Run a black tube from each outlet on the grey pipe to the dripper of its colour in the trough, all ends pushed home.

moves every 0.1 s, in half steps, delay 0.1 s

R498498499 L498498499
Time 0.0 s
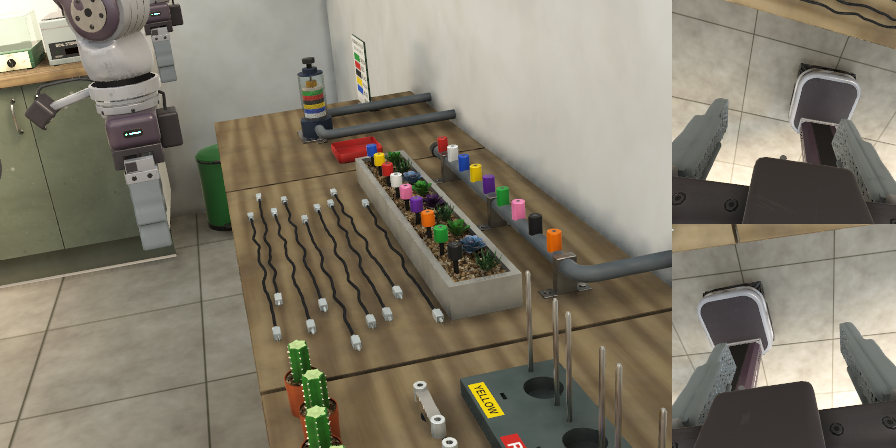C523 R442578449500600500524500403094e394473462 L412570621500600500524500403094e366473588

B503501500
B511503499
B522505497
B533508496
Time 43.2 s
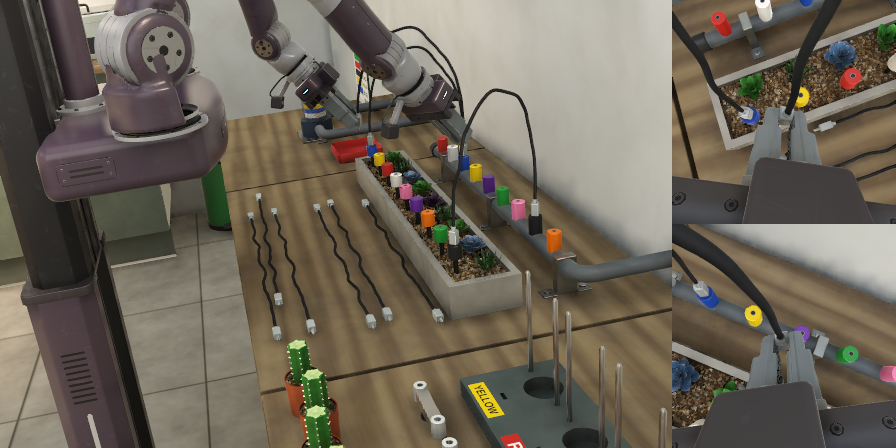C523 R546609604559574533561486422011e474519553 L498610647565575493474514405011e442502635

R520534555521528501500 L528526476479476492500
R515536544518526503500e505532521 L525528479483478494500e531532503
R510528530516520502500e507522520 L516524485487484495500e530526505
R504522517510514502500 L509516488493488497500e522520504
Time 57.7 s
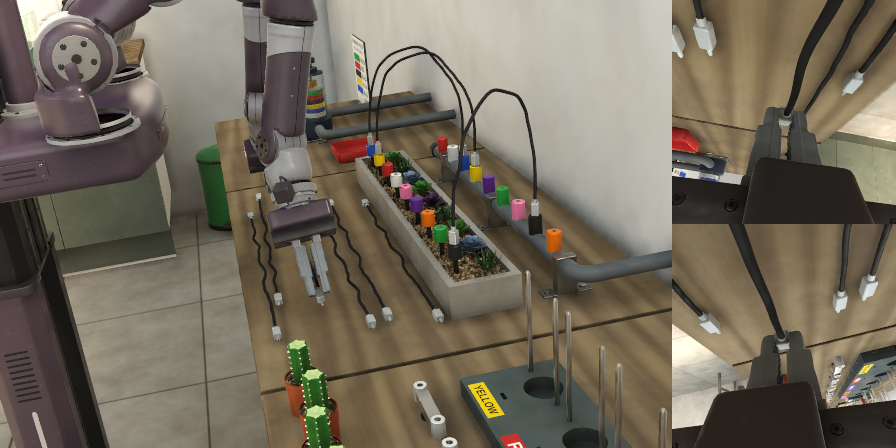C523 R480633514518587454598487515011e473512541 L452633638493588548402503481011e453511612

R540464524534508489500 L512460509471494485500
R540468524531508491500 L512464507473494486500
R533476519524506492500 L511474504481496488500
R521484512515504495500 L507482503488498493500
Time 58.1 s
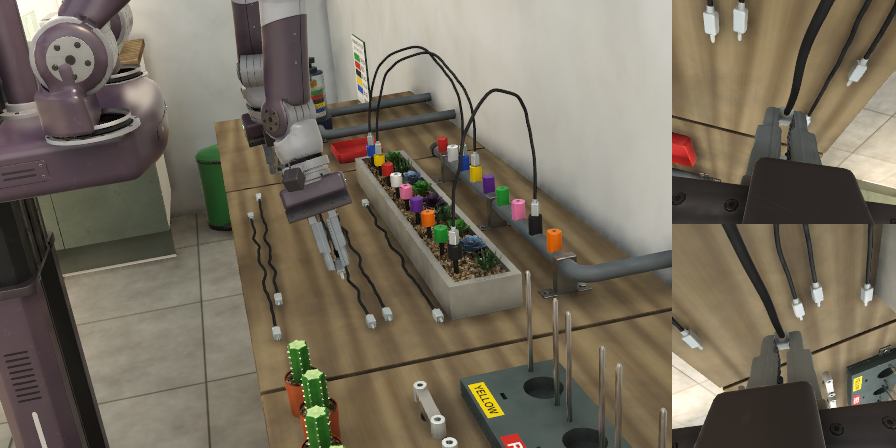C523 R489625519524594476597477505011e469502532 L455625640502596528403509476011e444500622

R509492505508502497500
R504496501
hold
hold
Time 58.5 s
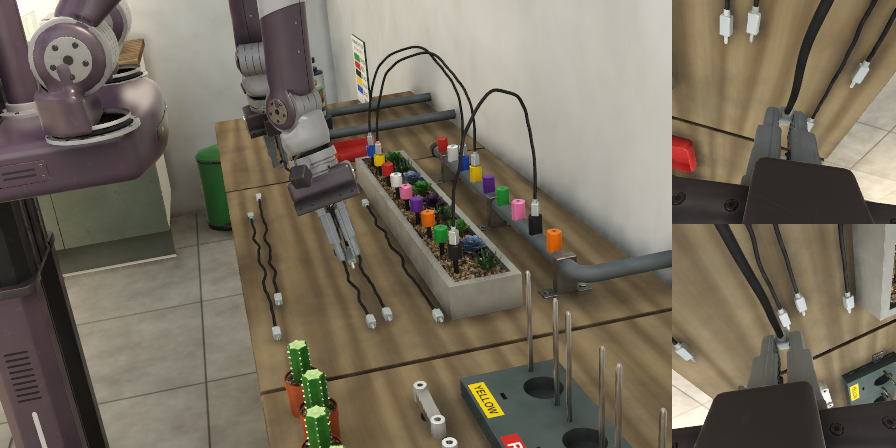C523 R491625520525595479597475503011e469501531 L455624640503597526404510475011e444499624

L498498499
hold
R501496503503502499500 L500496500497498497500
R509492505507504498500 L503492499493498495500
R522486510513506494500 L508484501488496491500
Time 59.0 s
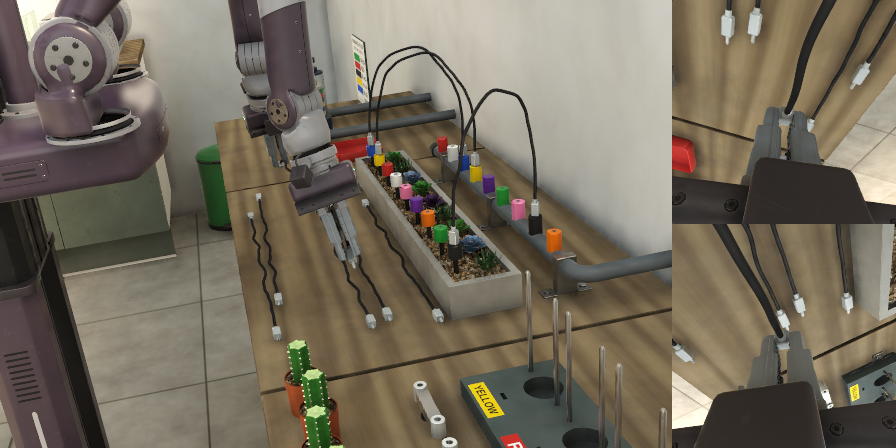C523 R492624521525595481597475501011e468501531 L456623640505597524404511474011e442498624

R538478519523508491500e490484481 L515476499483494487500
R551472528530512490500 L522470498477492483500
R561468532532516489500 L528468494475490482500
R559470531530516490500 L530470490477488483500
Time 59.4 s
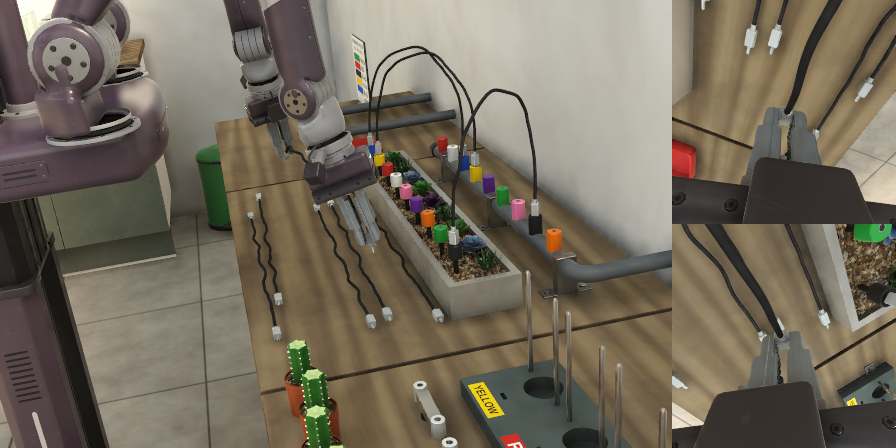C523 R504618527532595498594468485011e464498527 L462617639516598508408517465011e434494629

R549474529525514490500 L531474486478488485500
R541478528523512491500 L529478481480490486500
R545478539523514491500 L533478474480488484500
R557476547527518491500 L545476466479486483500
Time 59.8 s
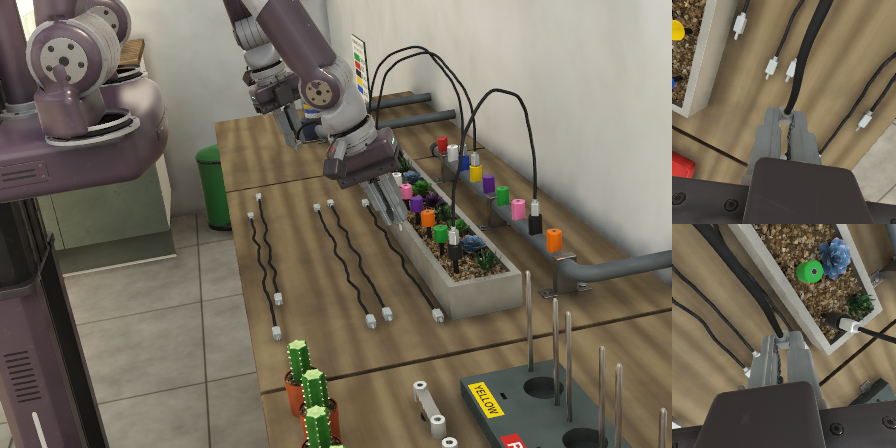C523 R512614532537592509590466473011e450506525 L467613635525597496413521456011e428492629

R565476555530520490500 L556474455477482483500
R566476557531522491500 L560476448475480482500
R565480555531524491500 L562478444475480482500
R566482553529524492500 L562480442475478482500
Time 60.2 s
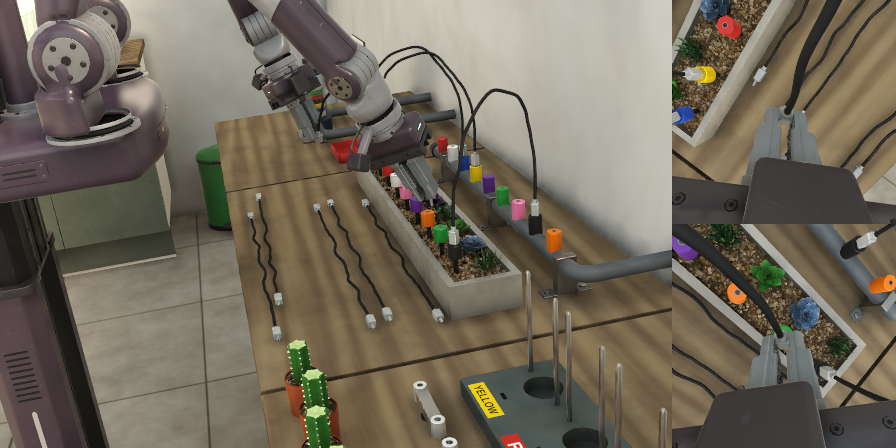C523 R528610545546586523581470449011e451511526 L482608623539591483424521439011e427494626

R566484551528524494500 L564484439476476484500
R568490547528526494500 L567488436476476484500
R568496545526528493500 L568494434476474484500
R565502544526528495500 L566500433475474486500
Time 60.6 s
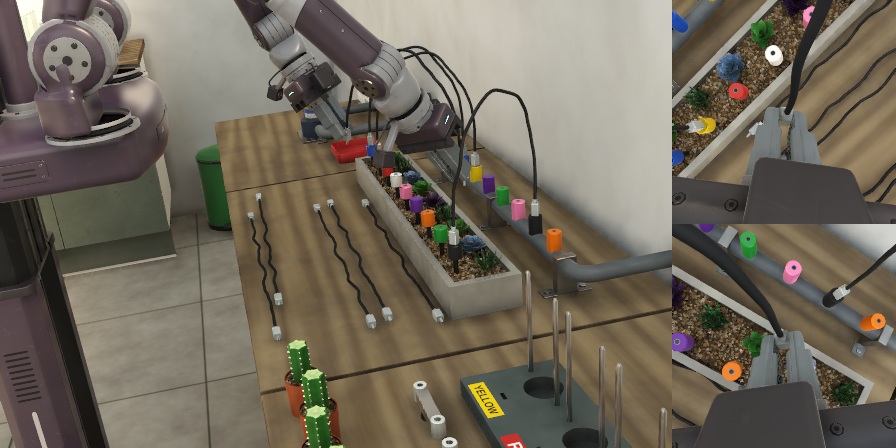C523 R541608554553580529570478432011e457518529 L494606611550583477437518424011e428499620

R562510540525528497500 L566508433477472487500
R559518535526530499500 L564518432476472489500
R555528529524528498500 L558526437476472489500
R549536523522528500500e516538508 L551536444478472491500e524564471
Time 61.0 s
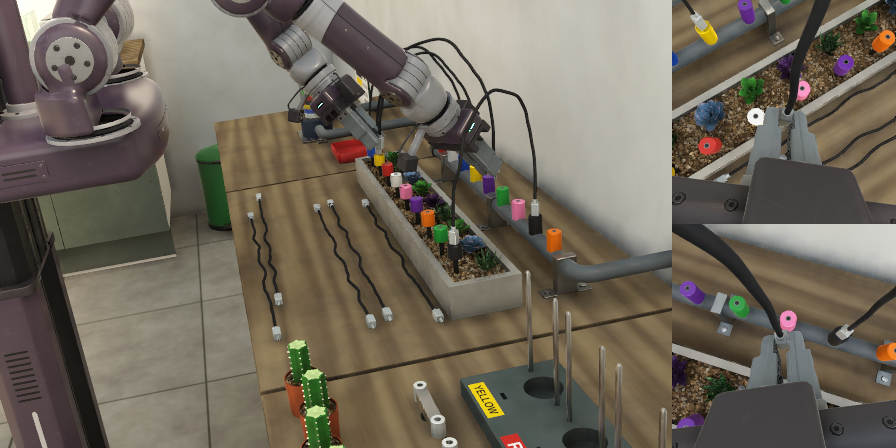C523 R553612561560574532555492417011e465527533 L508609597561575475455508411011e431511614

R537538516517524500500 L537538458483476494500
R524532509513516501500 L523530474489484496500e526536482
R511518504506510500500 L509518486493492497500
R502508501 L502508494
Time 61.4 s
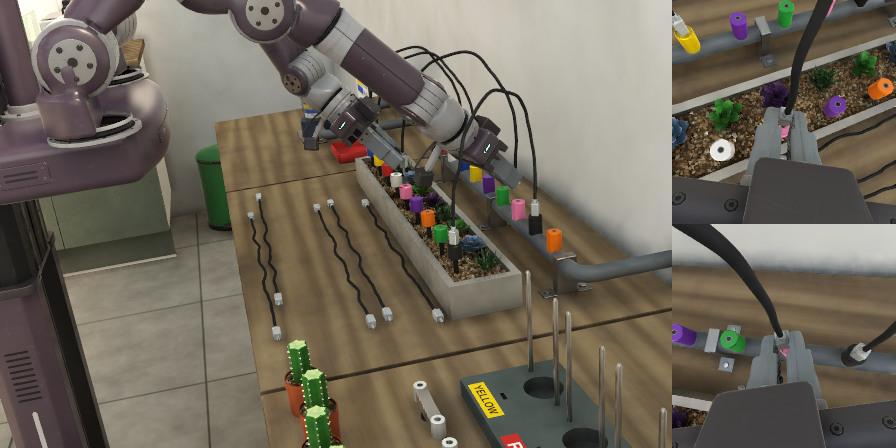C523 R560618564563571531543501410011e469535535 L515616591567570476467500406011e436518610

hold
hold
hold
hold
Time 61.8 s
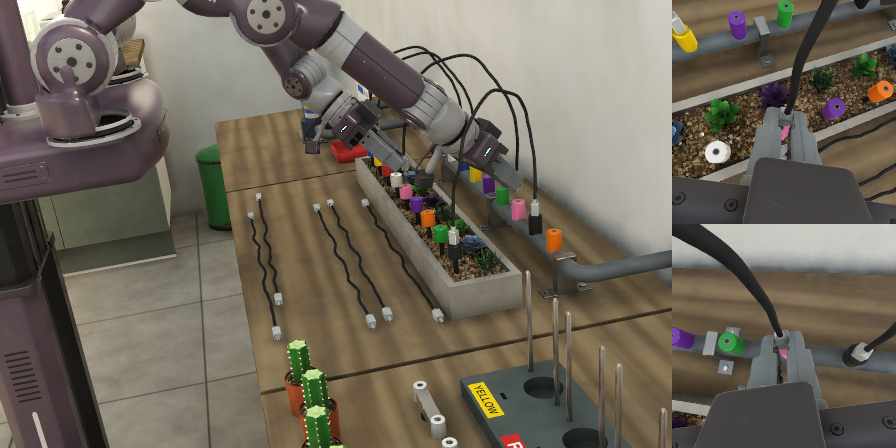C523 R560618564563571531543501410011e469535535 L515616591567570476467500406011e436519610

hold
L497500501
hold
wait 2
R498500499 L496502500
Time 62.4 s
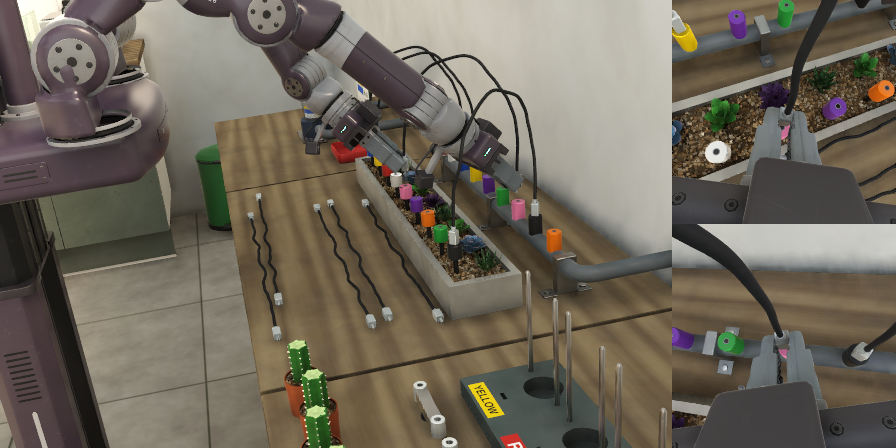C523 R560618564563571531543501410011e469535535 L515616591567570476467500406011e436519610

R498506499 L494508500
R500512500503498499500 L494514498499500502500
R500514500 L494518498
R498514499 L496518499
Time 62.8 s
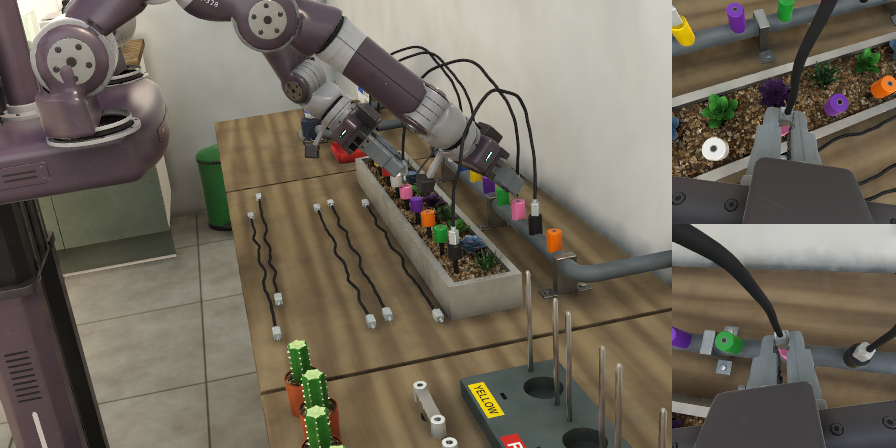C523 R560621564563571532544502410011e469538535 L514619591566571476467499406011e437521610

R498514499 L498514499
R497510501 L498510499
R497506501 L496508500
hold
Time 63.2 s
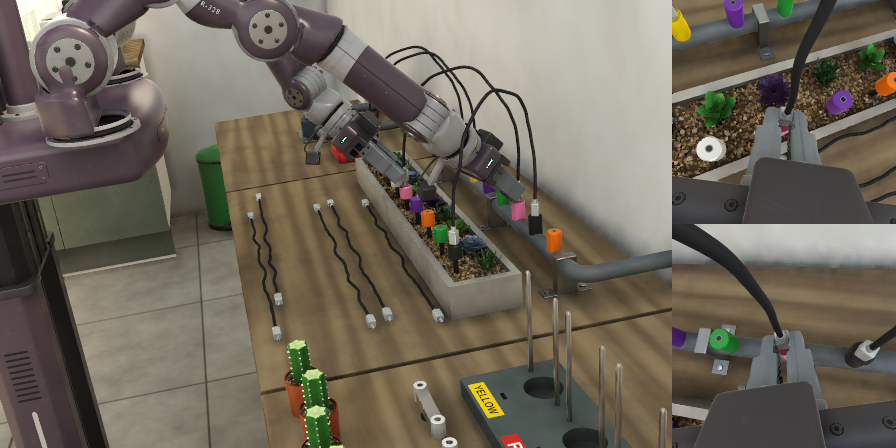C523 R560623564564570532544501410011e469541535 L514621591567570476467499406011e437523610

hold
hold
R498506499 L496508500
R497508501 L497510501
R499512502 L498514499
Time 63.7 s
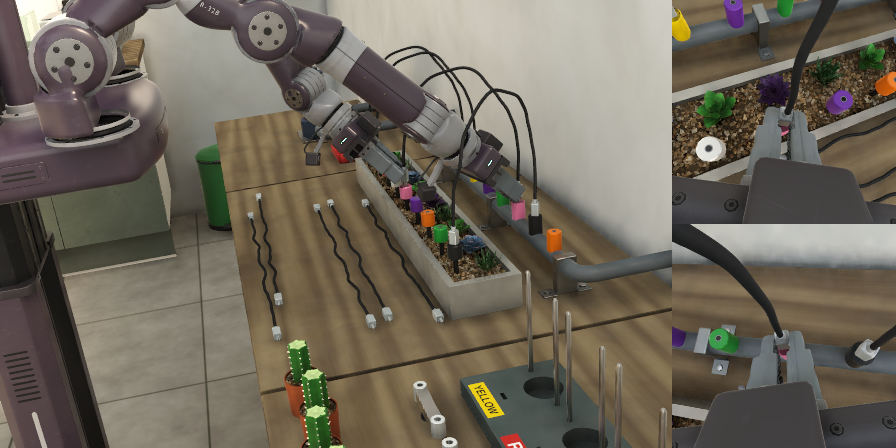C523 R560623564564570532544501410011e469541534 L514622591567570476467499406011e438523610

R499518502 L498518499
R501520503499500504500 L498520499
R501526503 L498526499
R501530503498500506500 L500530500
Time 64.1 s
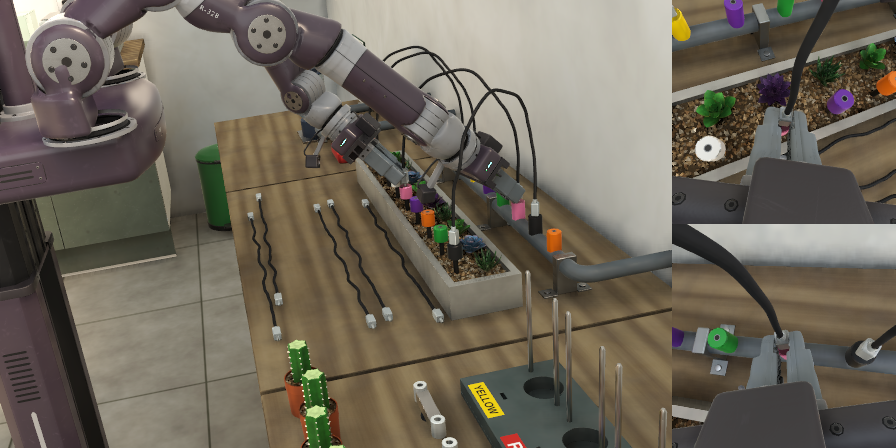C523 R560624564564570532543501410011e470542535 L514622591568569476467500406011e438525610

R503534503 L501532498
R503534503 L501534498
R503530503 L501534498
R503530503
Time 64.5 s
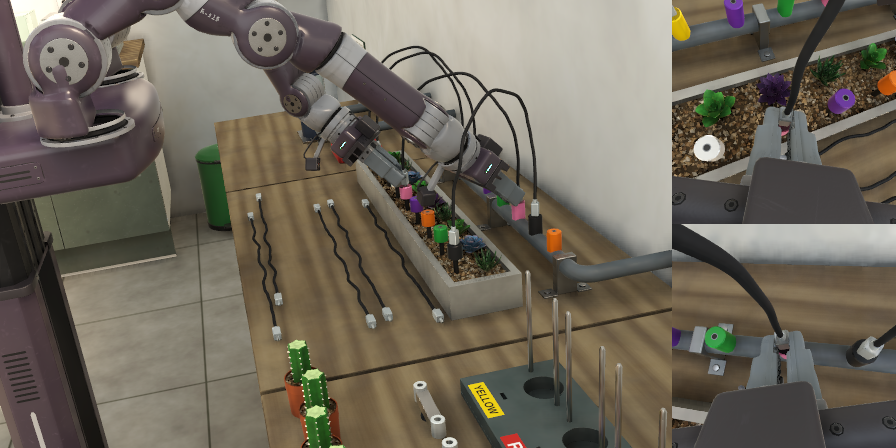C523 R560625564564570531543501410011e471544535 L514623591569568476467500406011e438526610

hold
L501530498
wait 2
L501530498
L503532499503500510500
hold
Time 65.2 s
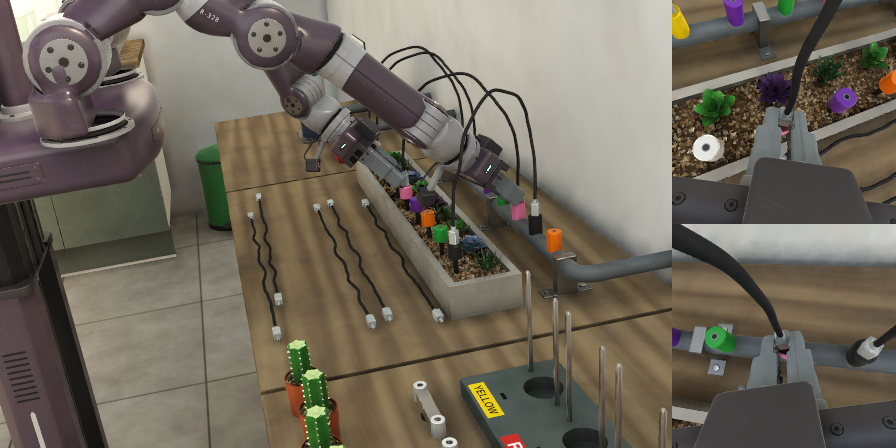C523 R560625564564570531543501410011e471544535 L514623591569568476467500406011e439527609

hold
R502514501 L500516500
R500502500501500503500 L498502499500500506500
R500498500 L497500501
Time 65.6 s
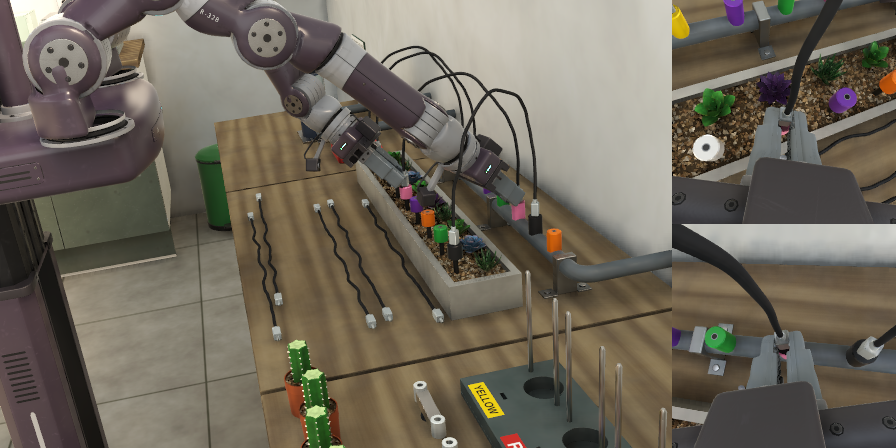C523 R560625564564570532543501410011e469542535 L514623591567570476467499406011e438525609

R500498500500500500519 L497500501501500503519
hold
L498498499
hold
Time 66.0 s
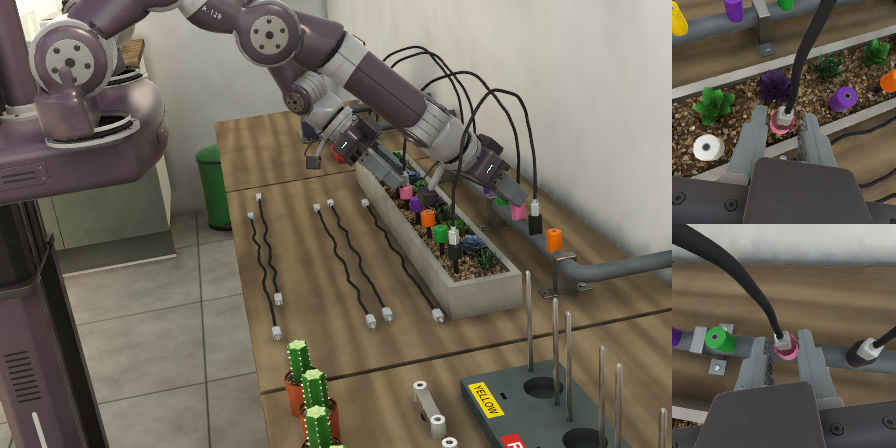C523 R561625564563570532543501410030e470542535 L515623591566571476467499406030e438524609

hold
hold
R494496500 L496498500
R491492496 L490492503
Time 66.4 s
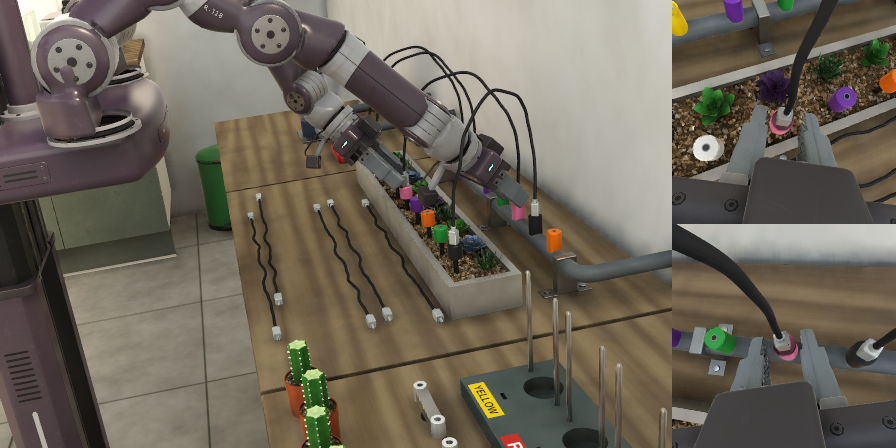C523 R560625564564570532543501410030e469542535 L514623591566571476467499406030e438524609

R483484494 L483484506
R471468487498500499500 L470470510502500501500
R460458481494498500500 L458462514503502503500
R457458477485496499500 L458464516509506510500
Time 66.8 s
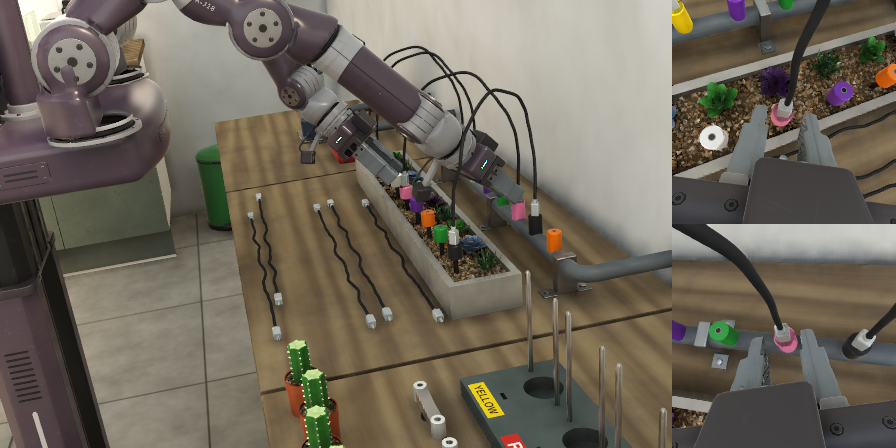C523 R556620562564571531543500410030e464535533 L510619592566572477467500406030e433518610

R460468476477494498500 L461476517516510515500
R464476476469492497500 L467488520523514519500
R466484472465490497500 L468498522526514523500
R465488469463490501500 L470502523525516524500
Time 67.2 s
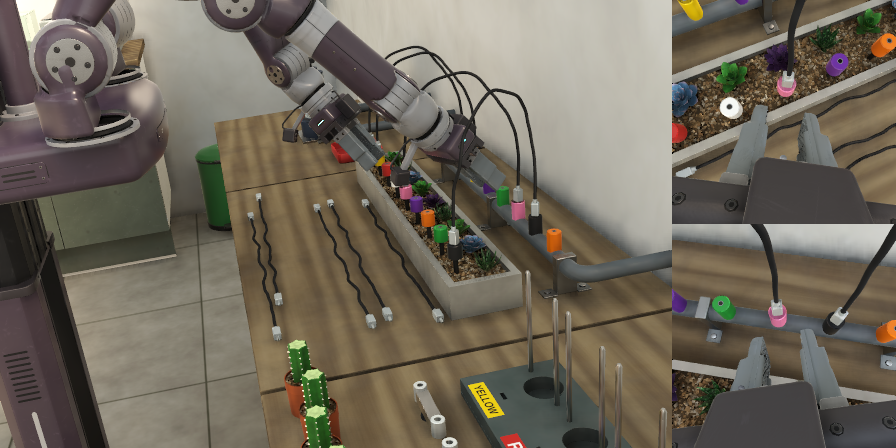C523 R548614556564574521547484414030e459526533 L502615596556581481459507409030e433509611

R459490467463490503500 L469504525525516524500
R457492467463488503500 L470508529526516523500
R454496463464488505512 L470510529526516521512
R455498461463488507500 L470512529526516523500
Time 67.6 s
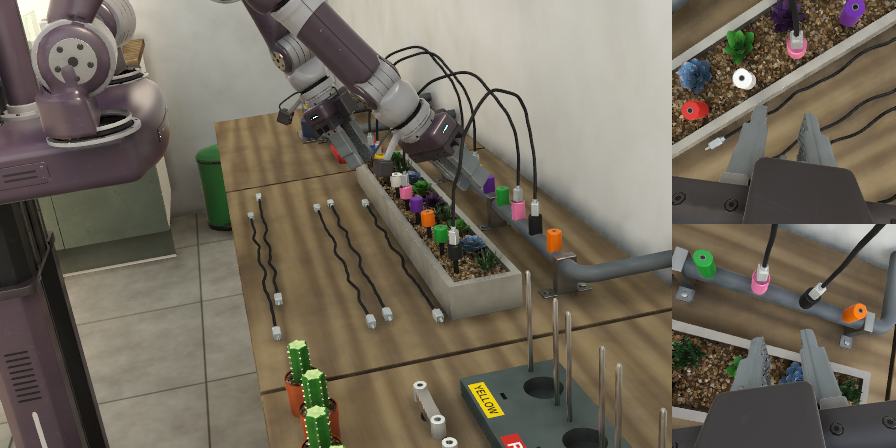C523 R539612548561579504555461426042e457516535 L495616602538592493445517418041e440502610

R455500461463488507500 L472514530526516523500
R453504461464486510500 L473514531524516522500
R452504458465486513500 L473514531523516519500
R452506458465488513500 L472512530523516519500
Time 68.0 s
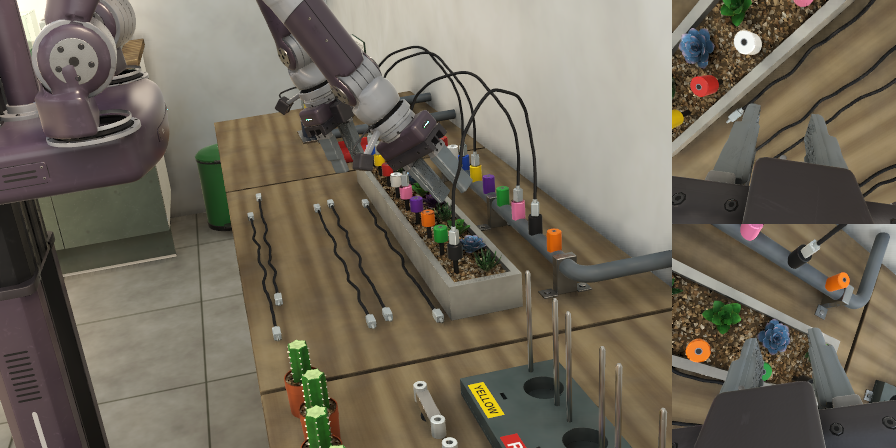C523 R531613541557582491563449442042e458509536 L491619608525597505434520427042e448500609

R453508461465488513500e521478512 L473512531525514520500e513504494
R453510461466486515500 L473512531523514519500
R453512461468486518500 L475512531523516519500
R455514461468488518500 L475512531523516519500
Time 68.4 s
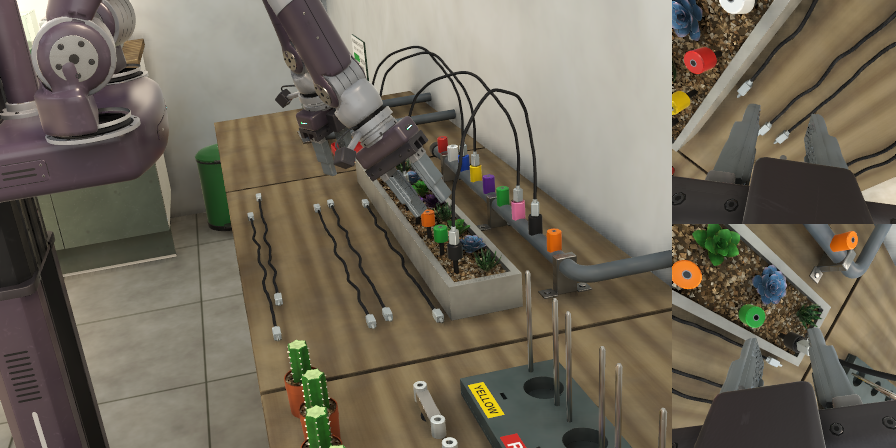C523 R520615532549583475575445464042e461506538 L485622616511597521422521441042e451502607

R455514461469488520500 L476512529523514519500
R456516464471486521500 L476510529521514519500
R458516465471486521500 L476510529521514519500
R459518467471486521500 L477512528521516517500
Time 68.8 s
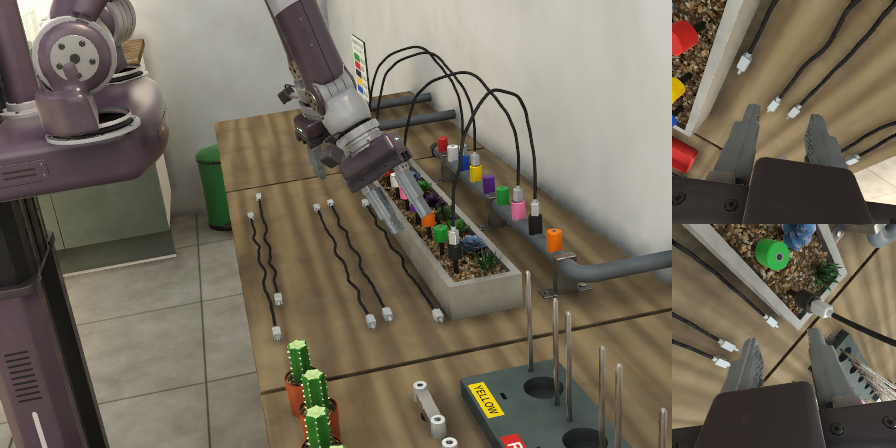C523 R512618524540583461585451483042e463507540 L480625622500594535414518453042e454506605

R459520467472488524500 L479510526521516517500
R463520469474488524500 L479510526521514519500
R466522472474488524500 L480512525521512519500
R468524473476488525500 L483514523520514516500
